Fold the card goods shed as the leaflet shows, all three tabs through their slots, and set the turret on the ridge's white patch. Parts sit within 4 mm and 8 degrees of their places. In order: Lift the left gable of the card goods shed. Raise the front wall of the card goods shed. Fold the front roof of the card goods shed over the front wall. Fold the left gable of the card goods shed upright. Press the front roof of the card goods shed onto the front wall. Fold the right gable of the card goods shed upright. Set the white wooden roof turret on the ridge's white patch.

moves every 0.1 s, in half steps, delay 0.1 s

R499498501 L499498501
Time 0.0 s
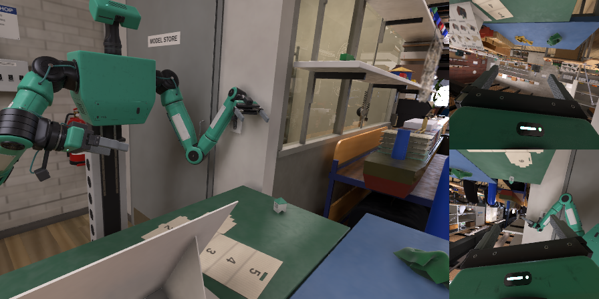C514 R430547415572532561431532565110e324572431 L535533515534541416592502539110e468589572

B503498500
B512492501
B523484503
B533477504
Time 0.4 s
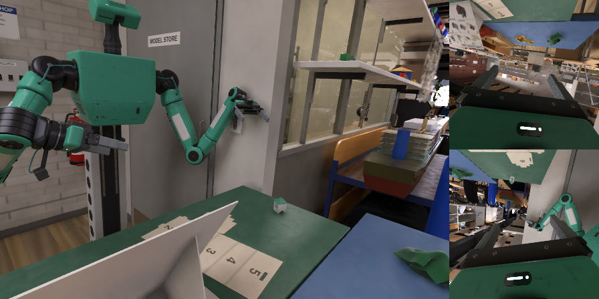C514 R431546412572532561431532565110e324572428 L536533513535541415592503539110e468589569

B542472505
B548468506
B551466506
B550466506
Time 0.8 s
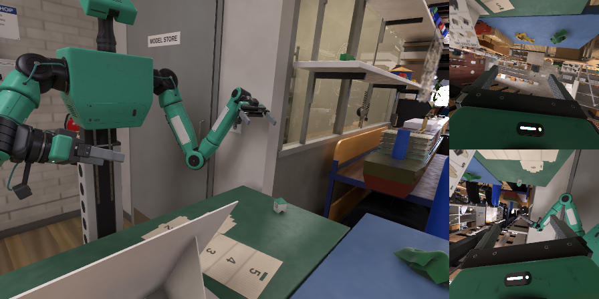C514 R437547389571532563430532564110e329572407 L540534492536541416591502540110e471589550

B547468506
B542472505
B534478504
B524484503
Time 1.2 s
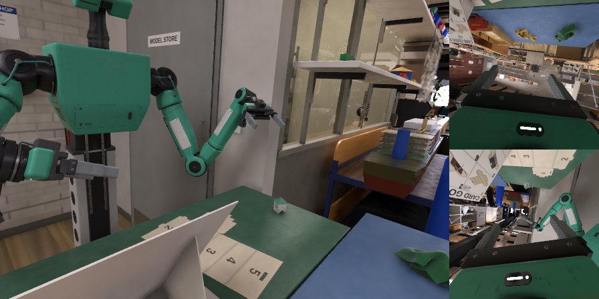C514 R443547367570532564429532563110e335572382 L544533471537541417591502542110e474589528

B512492501
hold
hold
hold
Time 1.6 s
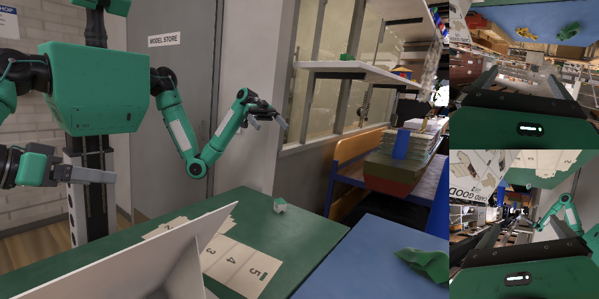C514 R444547362570532564428532562110e337572374 L545533466538541417591502542110e476589520

hold
hold
hold
hold
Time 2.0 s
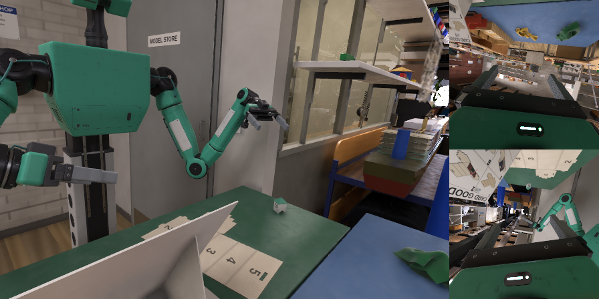C514 R444547362570532564428532562110e337572374 L545534466538541417591502542110e476589520

hold
hold
hold
R499494501 L499496501
R499486501e504486499 L499486501e501486499
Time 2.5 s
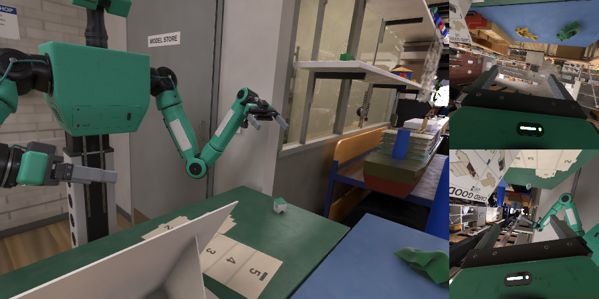C514 R444547362570532564428532562110e337572374 L545533467538541417591502542110e476589520

R499474501e503474500 L499472501e500474500
R497462503e503462500 L497460503e500462500
R497452503e503456497 L497452503e503456497
R499442501e506452495 L499444501e510450496
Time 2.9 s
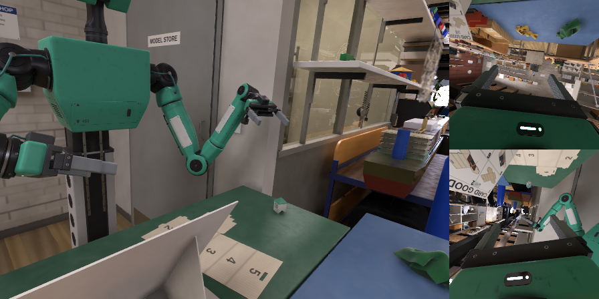C514 R444542362570532564428532562110e337567374 L545528467538541417591502542110e476584520

R500450503e504454496 L499450501e506454497
R500456503e504458499 L500456503e501458499
R499458501e503460500 L500458503e499460499
R499456501e503458500 L499458501e501458499
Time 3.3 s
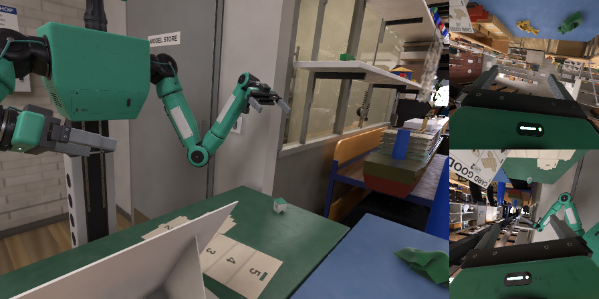C514 R444531362570532564428532562110e337557374 L545517467538541417591502542110e477574520

R497456503e503458500 L497456503e501458499
R497460503e503460500 L497460503e499460499
R499462501e503460500 L499460501e499460499
R499458501e504458499 L499458501e501458499
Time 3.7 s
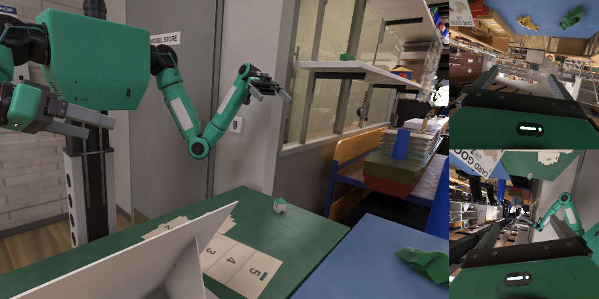C514 R444523362570532564428532562110e337549374 L545509467538541417591502542110e477565520

R499456501e504458499 L499458501e501458499
R499458501e504458499 L499458501e500460500
R497460503e503458500 L497458503e499460499
R497458503e503458500 L498458504e499458499
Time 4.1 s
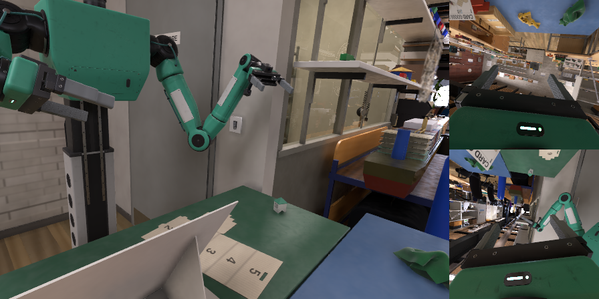C514 R444513362570532564428532562110e337540374 L545500466538541417591502542110e477556520

R499462501e503458500 L500462503e494460500
R500472503e503464503 L499472501e490466501
R500486503e503480503 L499486501e493482501
hold
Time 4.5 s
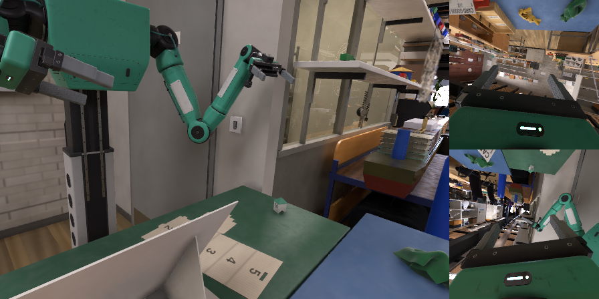C514 R444505362570532564428532562110e337531374 L545492467538541417591502542110e476548520

R499496501
L499496501
hold
hold
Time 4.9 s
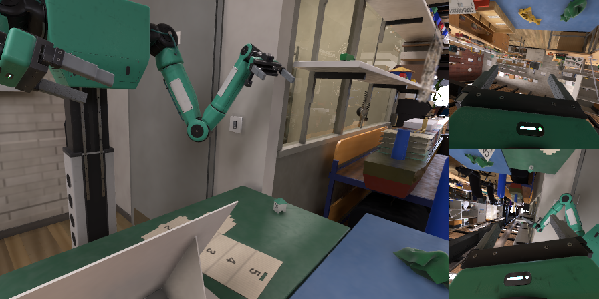C514 R444505362570532564428532562110e337531374 L545492466538541417591502542110e476547521

R496504507501502501500 L499502501
R495514513506504503495 L499512499501502499495
R495532524512508508500 L502530493504504496500
R496550537518512513492 L506548489507504493497
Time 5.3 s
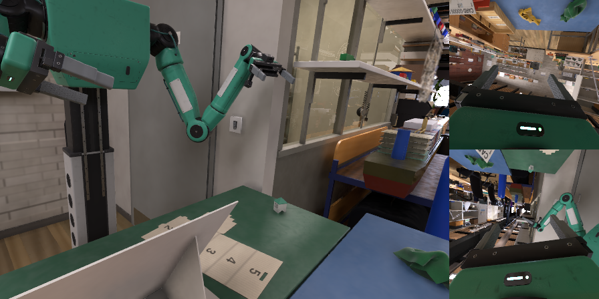C514 R444507363570531564429530564109e336532375 L545493466537541417591502542105e475548521

R496562545522514515500 L505564487510506493500
R494564546525516515496 L502574485512508492495
R494566546526518516500 L496578484513508491500
R496564545526520516496e473534556 L489580488514508492496
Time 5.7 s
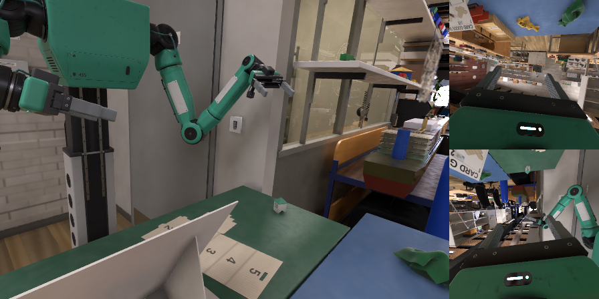C514 R443519372574529561434511574097e329538384 L546507463536545418593494537097e468551524

R496564542526520514500 L481580491516510493500
R497562541526518514496 L473580492516510493496
R499562540526518514500 L470578495516510493500
R497560538528518512496 L470580495516512493496
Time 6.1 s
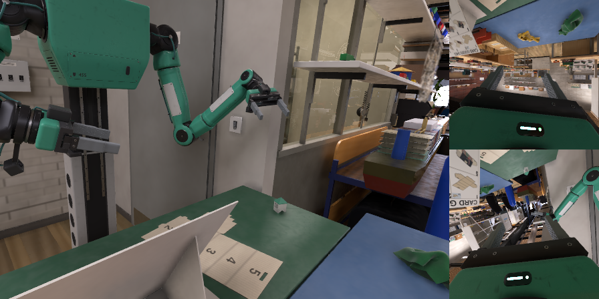C514 R443532380578526556444491582089e322545396 L544522460533552421594486530089e459555530

R496558537529518511500 L475580493517514492500
R496556537529516511497 L478582494519514494496
R496556537531516512500 L479582495517514495500
R496556537531516512496e489518559 L479582498519514496496e489500529
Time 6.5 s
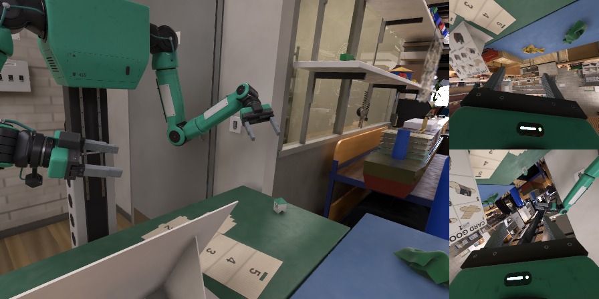C514 R442547389584521550459465584082e317549408 L537542459528561426596477517081e451557536

R496554537529516511500 L477582499519516496500
R494552538531514510497 L476582501519518496496
R493552537531514510500 L474582502518518499500
R493552537531514510496 L473580503520518501496
